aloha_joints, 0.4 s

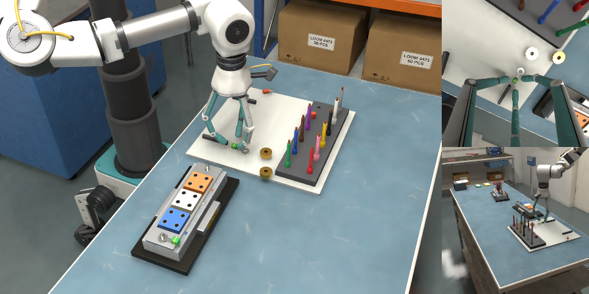R joints 28 39 -51 106 46 -94 138, 486 -212 36, -1 1 -100, 3 -100 -1, 31, tips 0 -22 199, 19 11 200, -19 11 199. Torso joints 511. Base. Camera 868 -935 754, -37 64 -67, 89 46 -5
[0.486, 0.674, -0.892, 1.854, 0.794, -1.634, 2.400, 0.18, 0.000, -0.022, 0.199, 0.019, 0.011, 0.200, -0.019, 0.011, 0.199, 0.511, 0.000, 0.000, 0.000]

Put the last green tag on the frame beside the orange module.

[0.484, 0.671, -0.897, 1.849, 0.784, -1.630, 2.400, 0.18, 0.000, -0.022, 0.199, 0.019, 0.011, 0.199, -0.018, 0.011, 0.199, 0.511, 0.000, 0.000, 0.000]
